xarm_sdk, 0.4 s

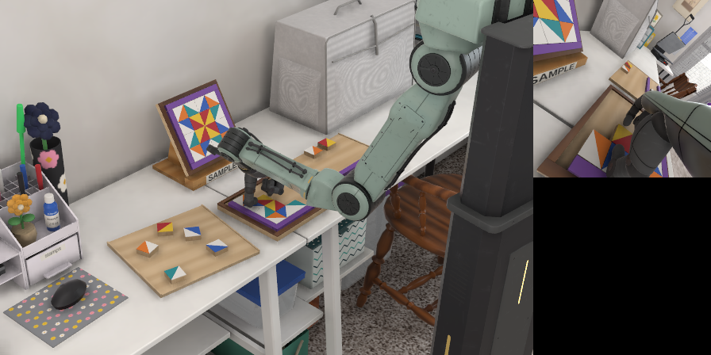R 599 40 27, 0 0 -100, 14 -99 0, 26, tips 23 25 129, 23 87 131, 8 54 76, -13 51 68. Base. Camera -896 1241 1283, 66 -54 -53, -63 -78 1
arm.set_servo_cartesian([599.3, 39.8, 27.2, -179.9, -0.1, 8.2])
arm.set_gripper_position(194)
arm.move_thumb(22.6, 25.3, 128.8)
arm.move_index(22.9, 87.0, 131.1)
arm.move_middle(8.3, 54.3, 76.1)
arm.move_ring(-13.4, 51.4, 67.6)
base.move(0.0, 0.0, 0.0)

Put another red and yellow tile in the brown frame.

arm.set_servo_cartesian([598.9, 40.1, 31.2, -179.9, -0.1, 8.2])
arm.set_gripper_position(225)
arm.move_thumb(22.6, 21.7, 128.8)
arm.move_index(22.9, 87.2, 131.1)
arm.move_middle(8.3, 54.4, 76.1)
arm.move_ring(-13.4, 50.6, 68.1)
base.move(-0.2, 0.0, 0.0)
